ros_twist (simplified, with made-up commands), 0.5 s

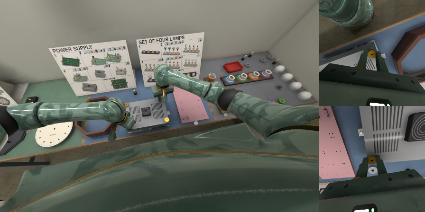R 426 -98 71, 1 1 -100, -11 99 0, 24. L 294 121 71, 0 1 -100, 58 81 1, 24. Base. Camera 101 -13 630, 44 -9 -89, -21 -98 0

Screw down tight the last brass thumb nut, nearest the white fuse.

right_twist: {linear: {x: 0.000, y: 0.002, z: 0.000}, angular: {x: 0.01, y: 0.01, z: -2.08}}
right_gripper: {position: 0.014}
left_twist: {linear: {x: 0.000, y: 0.000, z: 0.000}, angular: {x: 0.00, y: 0.02, z: -2.16}}
left_gripper: {position: 0.014}
cmd_vel: {linear: {x: 0.000, y: 0.000}, angular: {z: 0.000}}
